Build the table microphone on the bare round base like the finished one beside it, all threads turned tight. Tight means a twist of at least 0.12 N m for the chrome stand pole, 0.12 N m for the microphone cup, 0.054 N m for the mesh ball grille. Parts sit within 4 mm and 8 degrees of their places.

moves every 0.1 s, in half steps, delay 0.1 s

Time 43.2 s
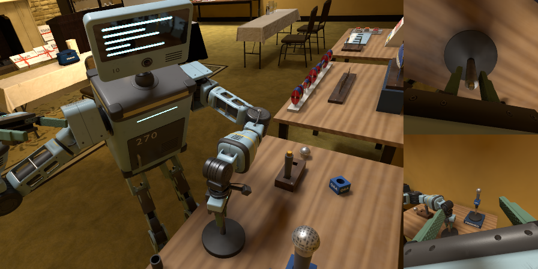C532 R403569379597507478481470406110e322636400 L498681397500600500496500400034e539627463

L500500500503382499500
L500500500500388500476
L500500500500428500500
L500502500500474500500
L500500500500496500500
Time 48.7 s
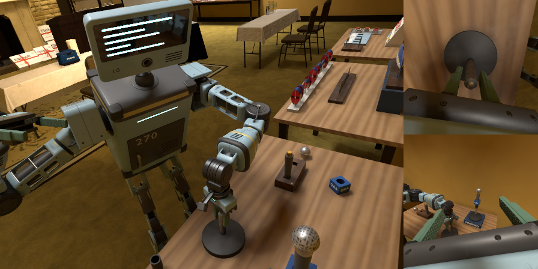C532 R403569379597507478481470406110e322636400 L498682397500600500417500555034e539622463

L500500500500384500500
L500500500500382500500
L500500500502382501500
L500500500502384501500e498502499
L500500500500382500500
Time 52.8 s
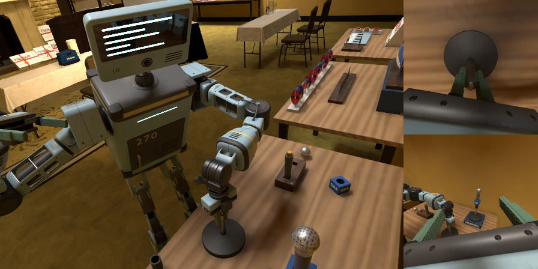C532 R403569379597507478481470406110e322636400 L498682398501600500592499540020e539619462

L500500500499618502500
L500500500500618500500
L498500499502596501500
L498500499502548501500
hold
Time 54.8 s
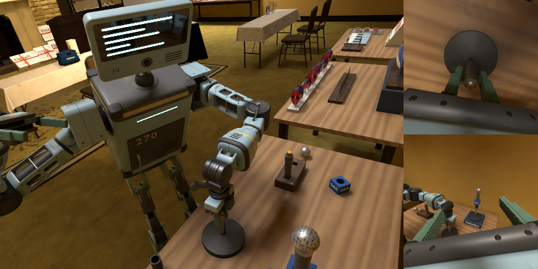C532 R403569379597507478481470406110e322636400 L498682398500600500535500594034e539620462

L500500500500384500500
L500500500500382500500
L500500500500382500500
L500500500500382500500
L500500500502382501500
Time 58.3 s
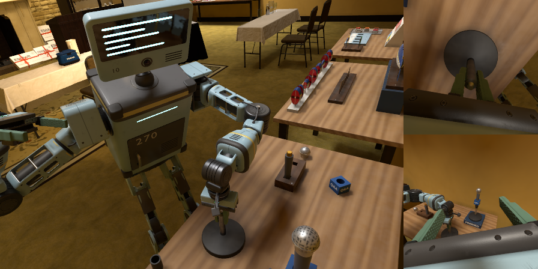C532 R403569379597507478481470406110e322636400 L498682397501600501425500566020e539621462

L500500500498616503500
L500500500498618503500
L500500500499618502500
L500500500499618502500
L500500500499618502500
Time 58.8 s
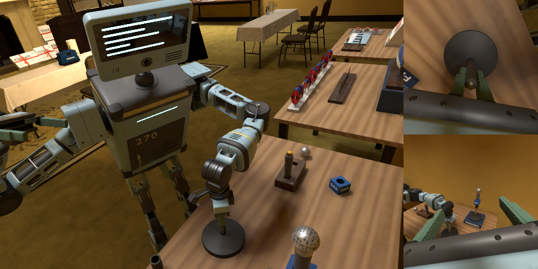C532 R403569379597507478481470406110e322636400 L498682397501600500526500596020e539620462

L500500500499618502500
L500500500499618502500
L500500500501616503500
L500500500501616503500
L500500500499618502500
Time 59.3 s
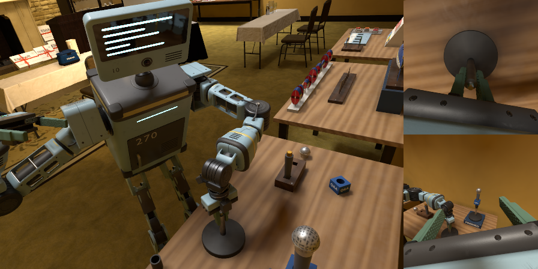C532 R403569379597507478481470406110e322636400 L498682397501600500595499530020e539619462

L500500500500618500500
L500500500500612500500
L500500500500574500500
hold
hold
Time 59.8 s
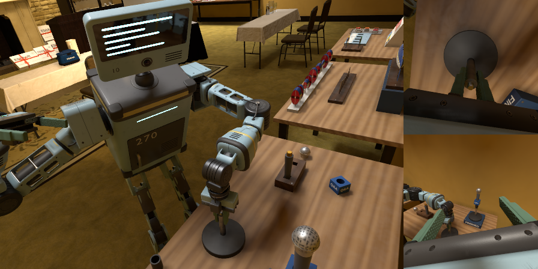C532 R403569379597507478481470406110e322636400 L498682397501600500589499455020e539618462

hold
L500500500500500500514
hold
hold
hold
L500500500502480501500
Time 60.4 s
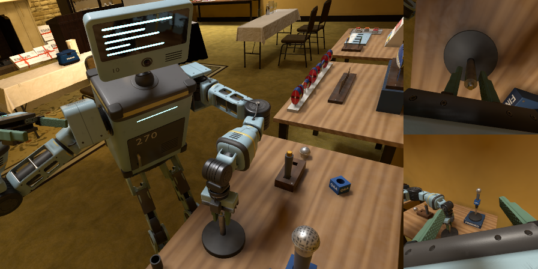C532 R403569379597507478481470406110e322636400 L498682397501600500589499455034e539618462

L500500500502436501500e499496497
L500500500500402500500
L500500500500390500500
L500500500500388500500
L500500500500390500500
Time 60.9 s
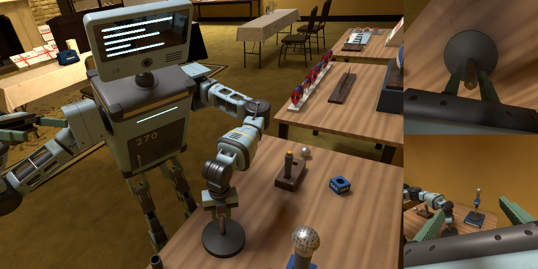C532 R403569379597507478481470406110e322636400 L498682397500600500593500537034e539618462

L500500500500390500500
L500500500502388501500
L500500500502388501500
L500500500500390500500
L500500500500390500500
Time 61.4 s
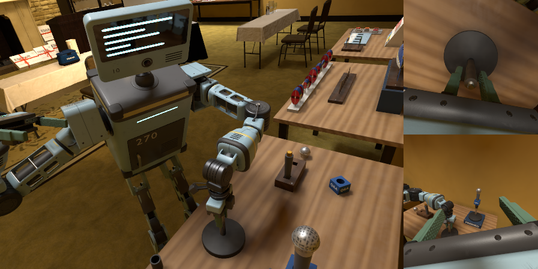C532 R403569379597507478481470406110e322636400 L498682397500600500524500597034e539620462

L500500500500390500500
L500500500500390500500
L499500502500388500500
L500500500502410501476
L500500500500454500500
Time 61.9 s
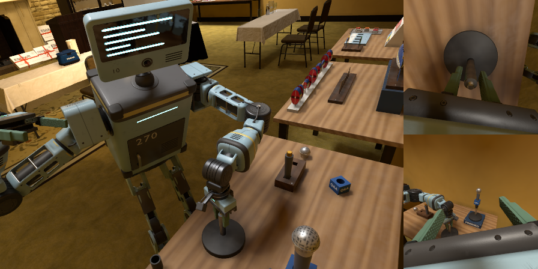C532 R403569379597507478481470406110e322636400 L498682398500600500429500570034e539622463

hold
L500500500500500500500
L500500500500522500500
L500500500500566500500
L500500500500600500500
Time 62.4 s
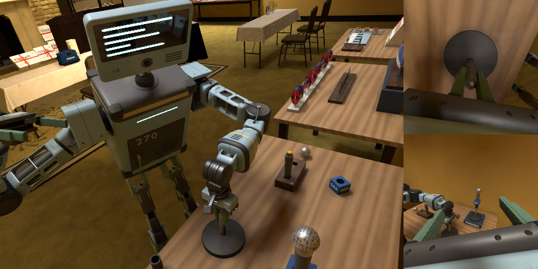C532 R403569379597507478481470406110e322636400 L498682397500600500430500571020e539622463

L500500500500610500500e501486498
L500500500500610500500
L500500500498610499500
L500500500498610499500
L500500500497610501500
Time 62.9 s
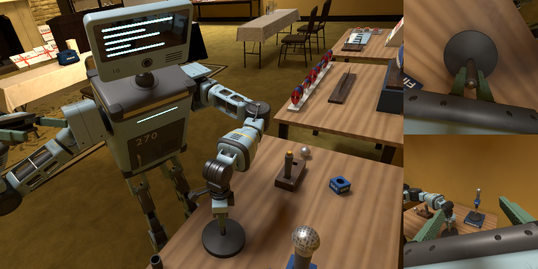C532 R403569379597507478481470406110e322636400 L499682397500600501526499597020e539619462

L500500500497612501500
L500500500497612501500
L500500500497610501500
L500500500497610501500
L500500500497612501500
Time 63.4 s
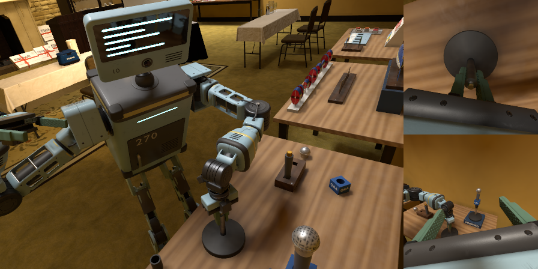C532 R403569379597507478481470406110e322636400 L498682397501600501596499527020e539618462

L500500500499614502500
L500500500499594502500
L499500497499550502500
hold
hold
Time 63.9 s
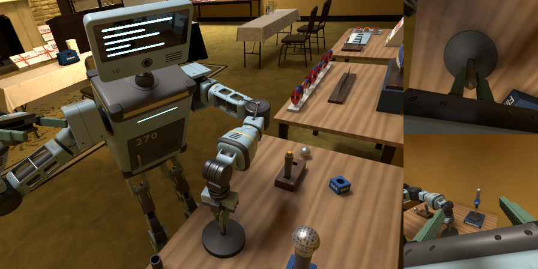C532 R403569379597507478481470406110e322636400 L499682397501600500590499456020e539618462

hold
L500500500500502500521
hold
hold
L500500500499502502500
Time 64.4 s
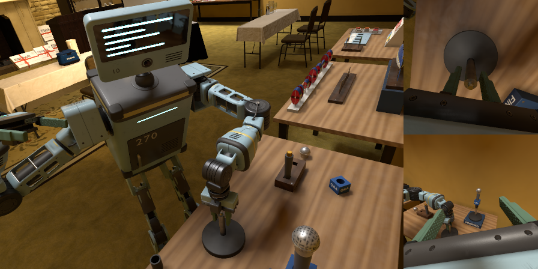C532 R403569379597507478481470406110e322636400 L498682397501600500589499455041e539618462

L500488500
L500460500
L500432500500494500500
L502418504497482501500
L509418505493460505500e520454518
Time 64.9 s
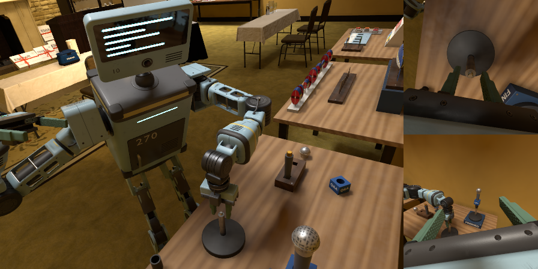C532 R403569379597507478481470406110e322636400 L499669398500600499592499460041e541612463

L517432510488428509500
L524446514485406514500
L533458519486400517500
L537462519485400522500
L538468522484400523500
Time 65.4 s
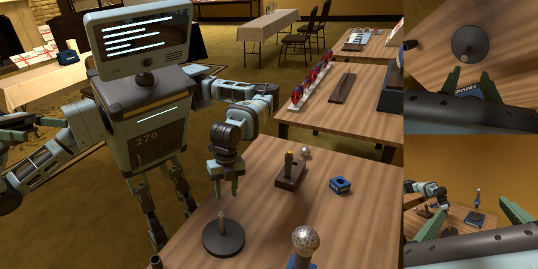C532 R403569379597507478481470406110e322636400 L506655402494598482591513540041e552606476

L542472524485402526500
L543474525488402530500e537498565
L545478526488404533500e536500571
L545480526486404533500
L547482527485406538500
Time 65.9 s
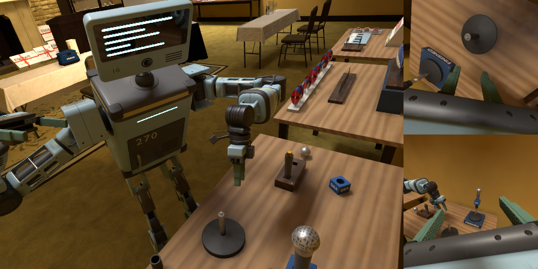C532 R403569379597507478481470406110e322636400 L518648408494592462516539591041e562606494

L549484528485408542500
L549484528484408544500
L549486528483410546500
L549488528482414547500e512510576
L550488529482416552500
